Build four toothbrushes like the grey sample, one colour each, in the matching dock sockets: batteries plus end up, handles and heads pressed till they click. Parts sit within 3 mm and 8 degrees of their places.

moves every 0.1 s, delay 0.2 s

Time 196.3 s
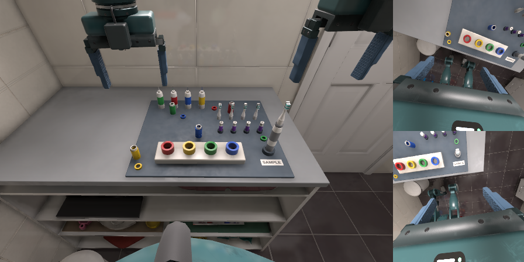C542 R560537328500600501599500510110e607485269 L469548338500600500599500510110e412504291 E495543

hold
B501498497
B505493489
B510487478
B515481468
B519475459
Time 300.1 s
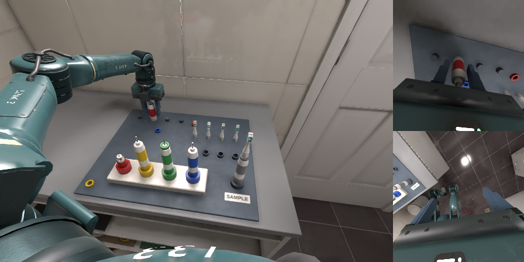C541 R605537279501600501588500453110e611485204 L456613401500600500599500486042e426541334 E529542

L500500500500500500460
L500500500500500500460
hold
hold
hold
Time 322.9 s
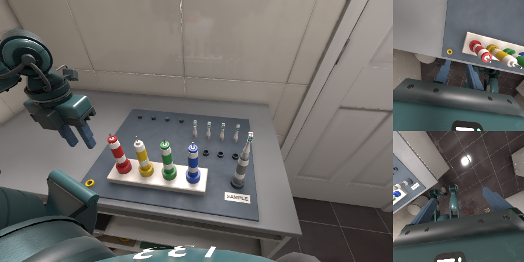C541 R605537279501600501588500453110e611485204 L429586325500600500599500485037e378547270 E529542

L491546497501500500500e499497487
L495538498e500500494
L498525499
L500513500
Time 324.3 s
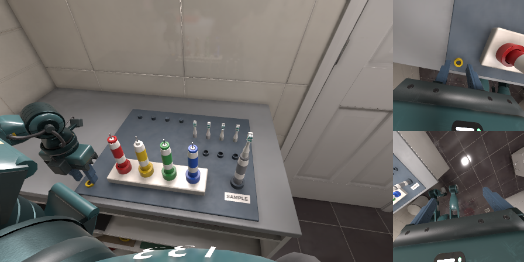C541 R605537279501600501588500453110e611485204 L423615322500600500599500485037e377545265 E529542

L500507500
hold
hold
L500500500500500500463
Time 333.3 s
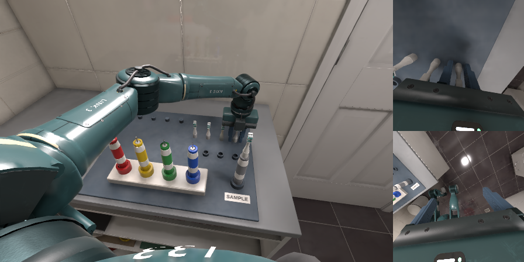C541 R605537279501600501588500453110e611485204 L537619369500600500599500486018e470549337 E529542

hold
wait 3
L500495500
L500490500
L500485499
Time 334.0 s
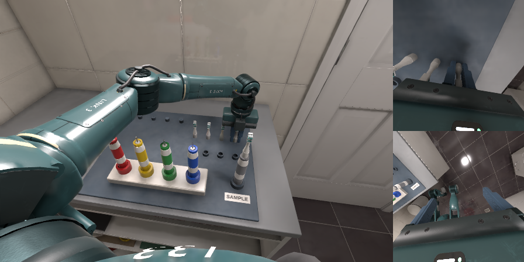C541 R605537279501600501588500453110e611485204 L537618369500600500599500486014e470548337 E529542

L499480498
L494470494
L489463488
L484460482
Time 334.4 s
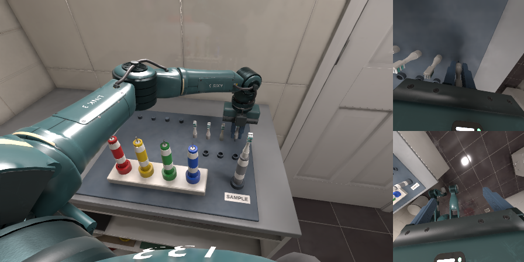C541 R605537279501600501588500453110e611485204 L537611368500600500599500486014e467544338 E529542

L480461477
L476463473
L474467471
L473469469e469481497
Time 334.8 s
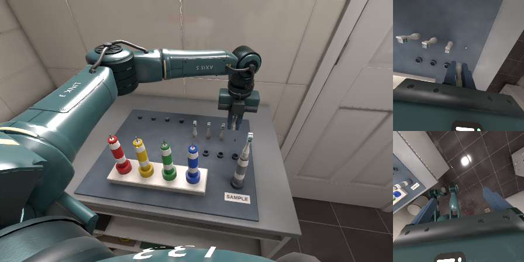C541 R605537279501600501588500453110e611485204 L529593359501600501599500485014e454535339 E529542

L472471468e471484496
L471473467e469487494
L470474466
L470477465
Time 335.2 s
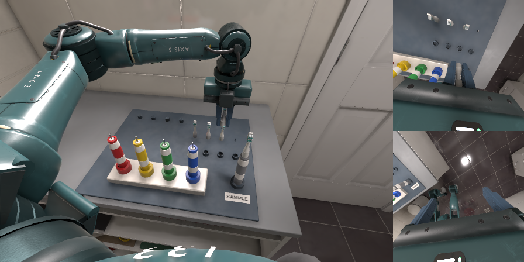C541 R605537279501600501588500453110e611485204 L517580346500600501599500485014e440528337 E529542

L470480465
L472488469
L477495474
L487504484
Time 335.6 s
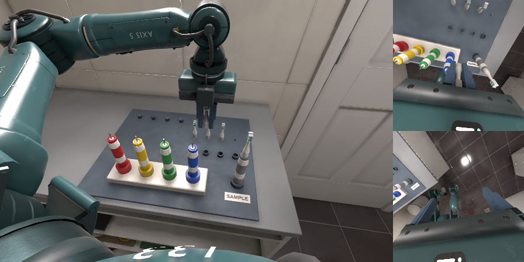C541 R605537279501600501588500453110e611485204 L503570329501600501599500486014e428525333 E529542

L495510494
L499508499
hold
hold
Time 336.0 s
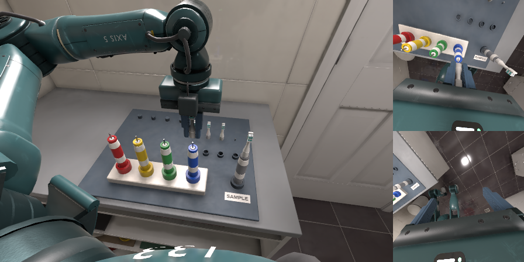C541 R605537279501600501588500453110e611485204 L499572325500600500599500486014e425527332 E529542

hold
hold
L500506500
L501511500
L501511500
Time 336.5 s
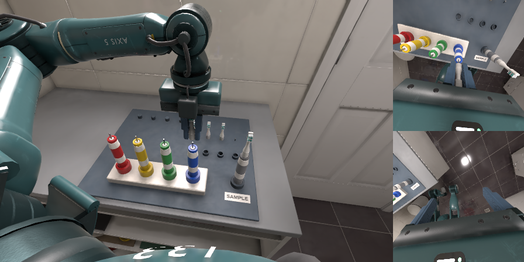C541 R605537279501600501588500453110e611485204 L499574325500600500599500486014e425527332 E529542

L500509500
L500511500
L500513500
L500514500
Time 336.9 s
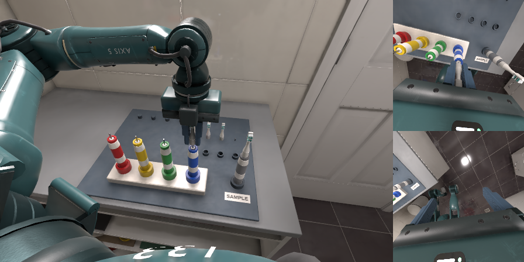C541 R605537279501600501588500453110e611485204 L499578325500600500599500486014e425529333 E529542

L499512500
L499510500
hold
L500504500
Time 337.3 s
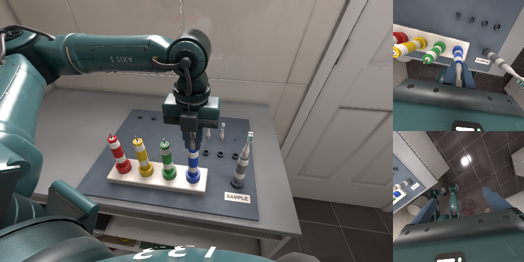C541 R605537279501600501588500453110e611485204 L499580325500600501599500486014e424530333 E529542

L500501500e500497500
L500500500
hold
hold
L500501500500500500514
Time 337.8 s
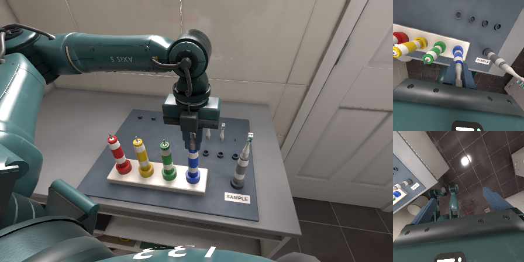C541 R605537279501600501588500453110e611485204 L499581325500600500599500486014e425530333 E529542

hold
hold
hold
L500495500
L500487500
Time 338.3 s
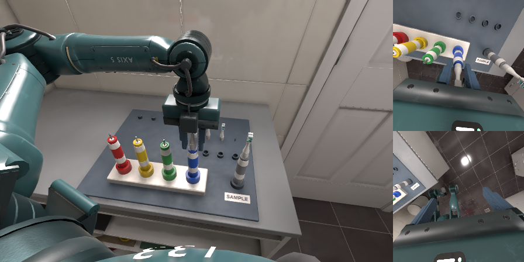C541 R605537279501600501588500453110e611485204 L499581325500600500599500486028e425530333 E529542

L500475500
L500463500
L501459502
L503462506
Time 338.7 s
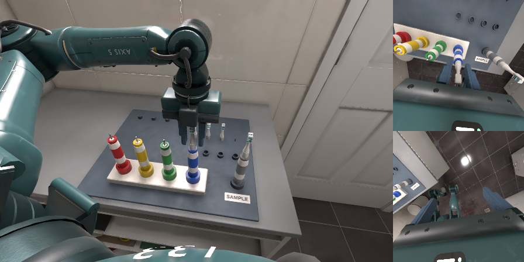C541 R605537279501600501588500453110e611485204 L499573325500600500599500486028e425526332 E529542

L508474515e510488501
L515490526e514492503
L520506534
L522517538
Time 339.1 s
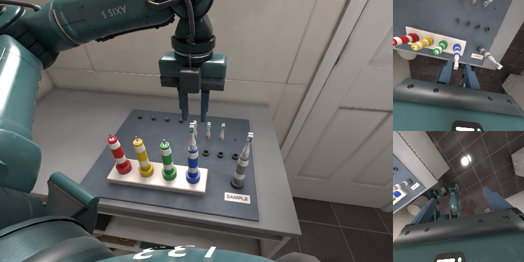C541 R605537279501600501588500453110e611485204 L503559332500600500599500486028e430521333 E529542

L522525538
L521529538
L520531536
L520534535
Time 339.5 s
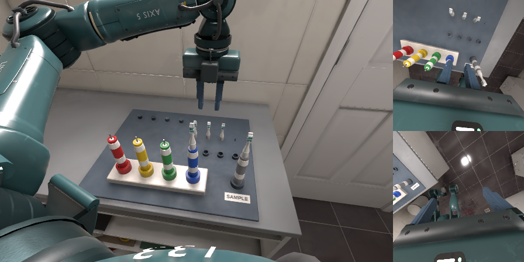C541 R605537279501600501588500453110e611485204 L511567346500600500599500486028e439525336 E529542

L519535534500500499500
L518536532
L516537529
L514536524501500500500
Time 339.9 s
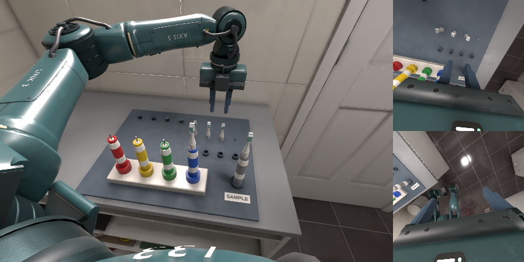C541 R605537279501600501588500453110e611485204 L521583363500600499599500486028e450532339 E529542

L509531517
L505522508
L502513502
hold
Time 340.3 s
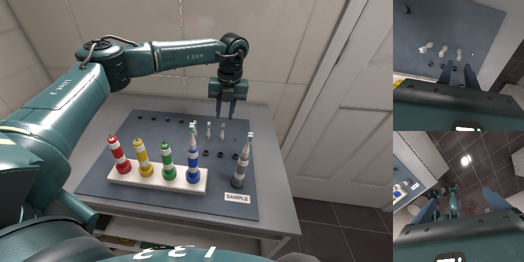C541 R605537279501600501588500453110e611485204 L525596370500600499599500486028e457538339 E529542

hold
hold
hold
hold
L499509500
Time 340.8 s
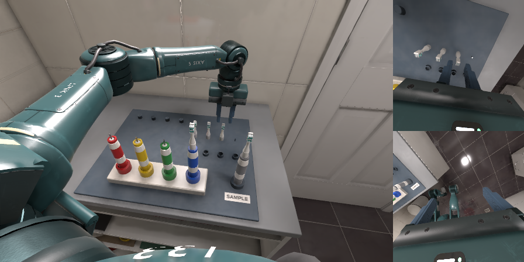C541 R605537279501600501588500453110e611485204 L525597370500600500599500486028e457539339 E529542

L499519500e499504500
L499529501
L500534501
L500534500
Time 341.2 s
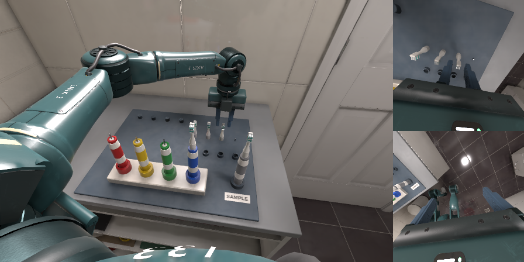C541 R605537279501600501588500453110e611485204 L525606370500600499599500486028e457541339 E529542

L500528500
L500520500
L500513500
L500506500
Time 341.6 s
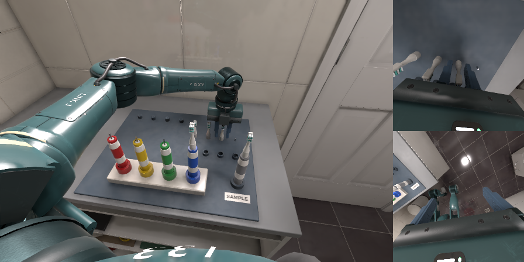C541 R605537279501600501588500453110e611485204 L525617370500600499599500486028e458547339 E529542

hold
L500500500
L500500500500500500472
hold
hold
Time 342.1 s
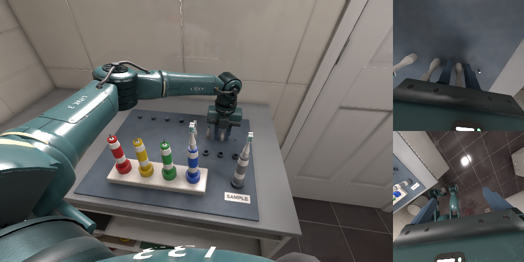C541 R605537279501600501588500453110e611485204 L525618370500600500599500486025e458548339 E529542

hold
hold
hold
hold
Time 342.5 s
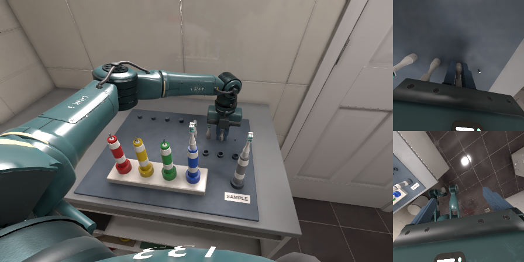C541 R605537279501600501588500453110e611485204 L525618370500600499599500486014e458548339 E529542

hold
L500495500
L500489500
L500483500
L499478499
L496470496
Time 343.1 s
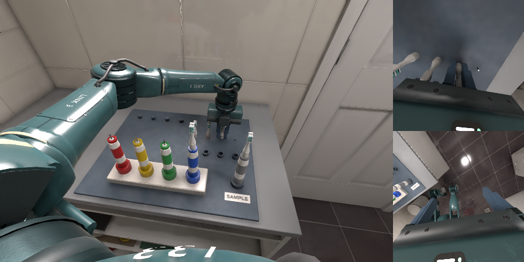C541 R605537279501600501588500453110e611485204 L525613370500600500599500486014e458545339 E529542

L492461492
L484459484
L477462477
L472466472
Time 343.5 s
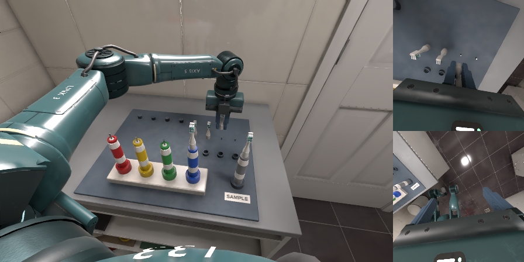C541 R605537279501600501588500453110e611485204 L519597365500600500599500486014e451538339 E529542

L470468469
L468470468
L467472468
L467474467e466489488
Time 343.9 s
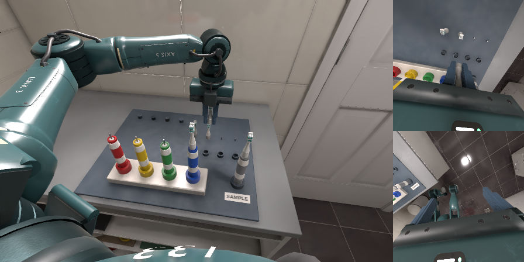C541 R605537279501600501588500453110e611485204 L506582352500600500599500486014e434532336 E529542

L467476466e466490486
L466478465e465494484
L465481466e467498483
L468487468e470500483
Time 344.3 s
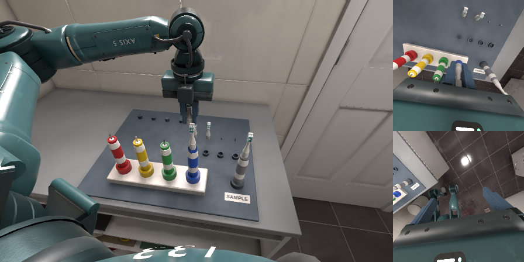C541 R605537279501600501588500453110e611485204 L492572337500600500599500486014e419529330 E529542

L474495474e474500484
L484504484e484504490
L494509493
L499508498500500500500
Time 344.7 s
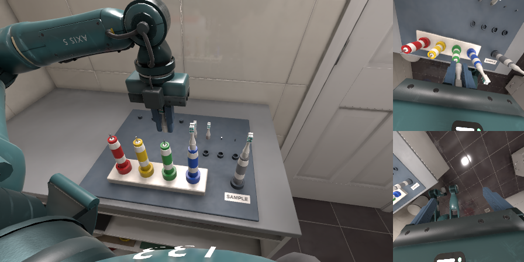C541 R605537279501600501588500453110e611485204 L482571328500600500599500486014e408530323 E529542

hold
hold
hold
hold
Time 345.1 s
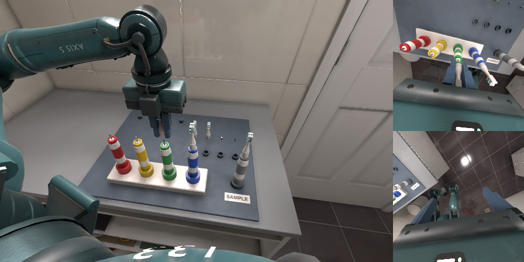C541 R605537279501600501588500453110e611485204 L482573327500600500599500486014e408530323 E529542

L499505500
L499510500
L500511500
L500510500
L500511500
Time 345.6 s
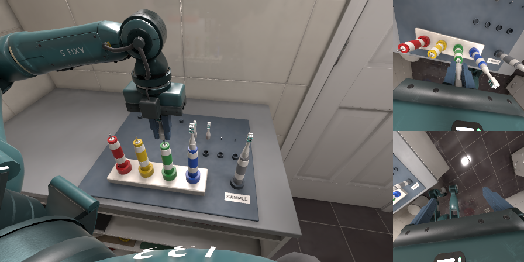C541 R605537279501600501588500453110e611485204 L482575327500600500599500486014e407532323 E529542

L500512500
L500514500
L499512500
L499510500
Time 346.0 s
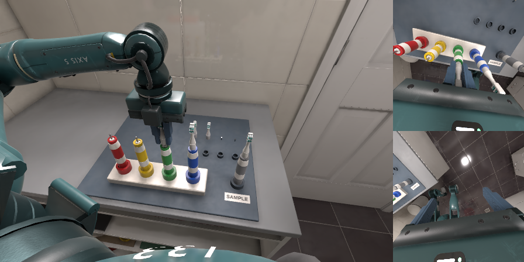C541 R605537279501600501588500453110e611485204 L482580328501600501599499486014e407533323 E529542

hold
L500504500
L499501500
hold
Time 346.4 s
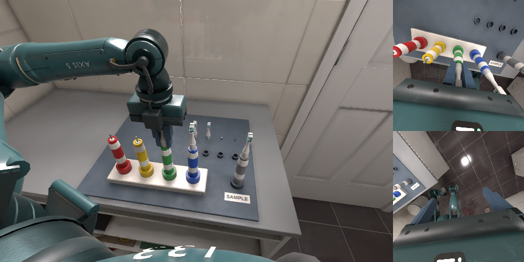C541 R605538279501600501588500453110e611485204 L482581327500600500599500486014e407533323 E529542

L500501500
hold
hold
L500501500500500500514
hold
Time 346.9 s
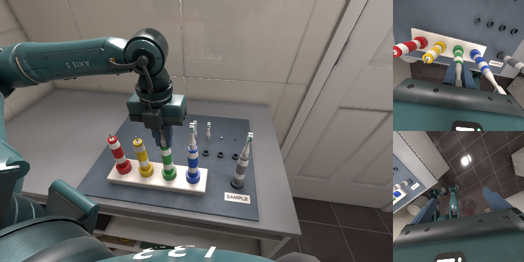C541 R605537279501600501588500453110e611485204 L482581327500600500599500486015e407533323 E529542

hold
hold
L500498501
L500491501
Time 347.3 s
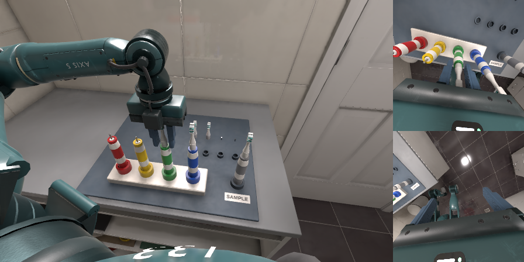C541 R605537279501600501588500453110e611485204 L482581327500600500599500486028e407533323 E529542

L500482500
L500469499
L500459500e504484501
L503459504
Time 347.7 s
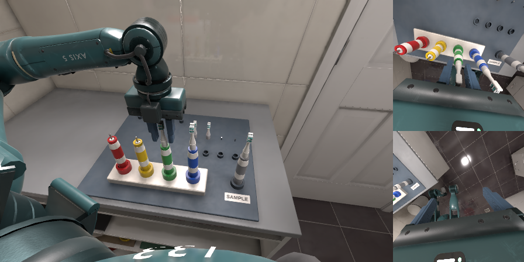C541 R605537279501600501588500453110e611485204 L482570327500600500599500486028e408531323 E529542

L507467510
L515483521
L521499531
L525513536
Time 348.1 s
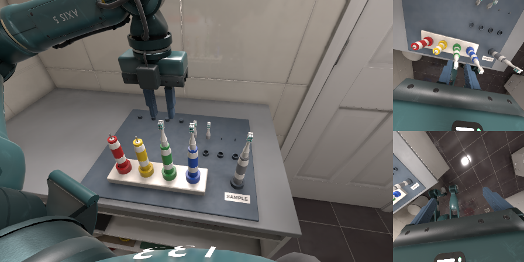C541 R605537279501600501588500453110e611485204 L485559332500600500599500486028e413525326 E529542

L526522537
L525528537e524505512
L524530536e525505511
L524532535
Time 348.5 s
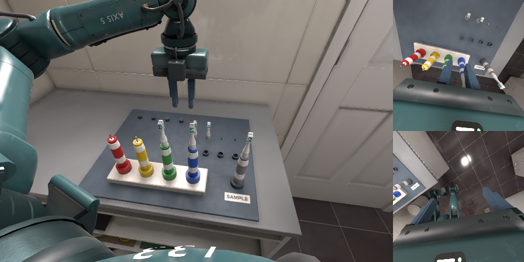C541 R605537279501600501588500453110e611485204 L497568350500600500599500486028e424527332 E529542

L523534534
L522536533
L521536531
L518537527501500500500
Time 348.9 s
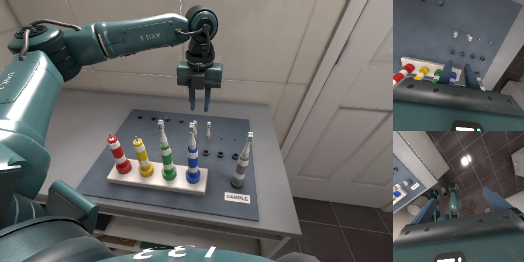C541 R605537279501600501588500453110e611485204 L507583365500600499599500486028e436531336 E529542

L514535521
L508527512
L503518505
L501509501
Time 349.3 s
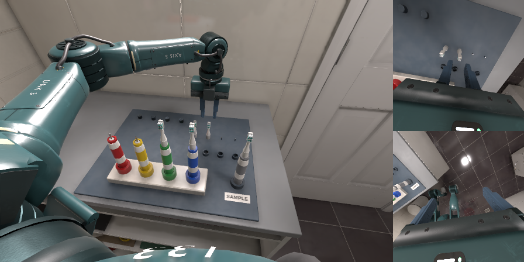C541 R605537279501600501588500453110e611485204 L512595372500600500599500486028e445537338 E529542

hold
hold
hold
hold
L499508500
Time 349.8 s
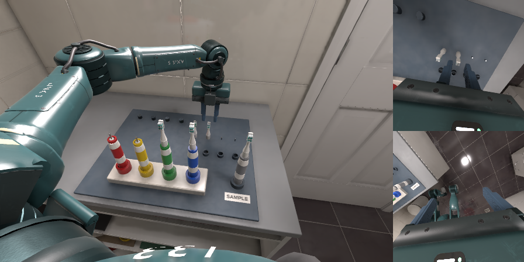C541 R605537279501600501588500453110e611485204 L513597372500600500599500486028e445538339 E529542

L499518500
L500529500
L501535500
L500533500
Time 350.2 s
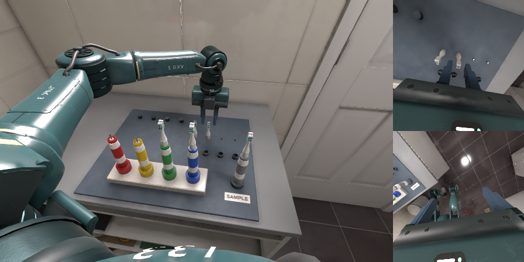C541 R605537279501600501588500453110e611485204 L512604372500600500599500486028e445541339 E529542

L500527500
L500520500500500500500
L500514500
hold
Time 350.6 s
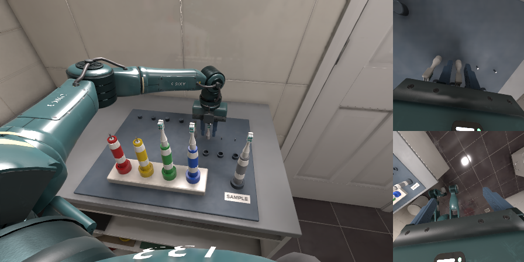C541 R605537279501600501588500453110e611485204 L512617372500600500599500486028e447547338 E529542

L500502500
L500500500500500500472
hold
hold
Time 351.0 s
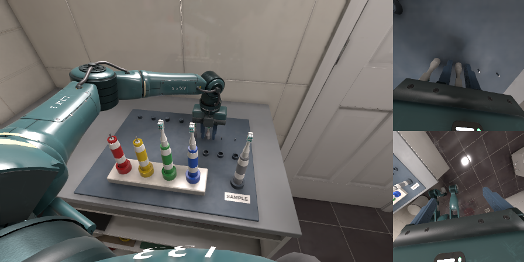C541 R605537279501600501588500453110e611485204 L512618372500600500599500486022e447548338 E529542

hold
hold
hold
L500494500
L500488500
